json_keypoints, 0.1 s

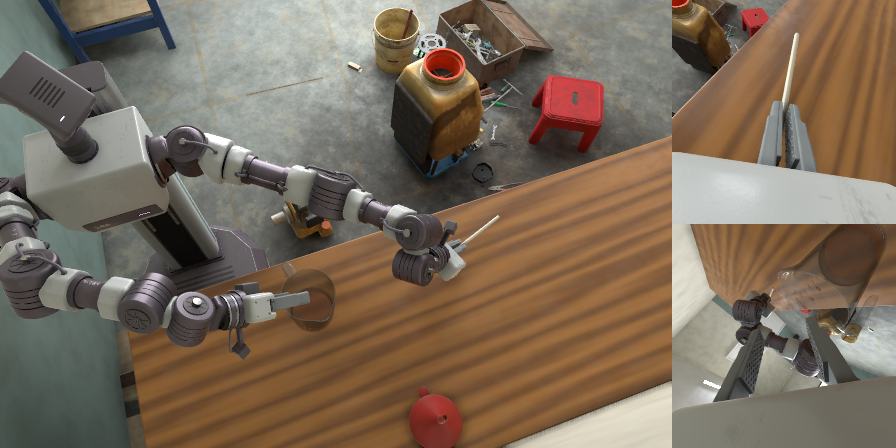R 504 350 215, -9 80 -59, -41 -57 -71, 54. L 453 770 42, -26 74 -63, 95 33 0, 7. Camera 824 356 1182, -42 11 -90, 32 95 -3
{"right": {"points": [515.5, 253.7, 285.9, 519.8, 371.2, 241.7, 489.2, 329.0, 188.9]}, "left": {"points": [483.7, 681.4, 117.1, 465.7, 774.2, 42.0, 440.5, 765.5, 42.0]}}

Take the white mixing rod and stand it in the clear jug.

{"right": {"points": [511.1, 268.4, 296.3, 515.8, 385.9, 252.0, 485.5, 343.7, 199.0]}, "left": {"points": [488.3, 684.7, 126.8, 475.0, 778.6, 52.6, 455.6, 773.7, 52.6]}}
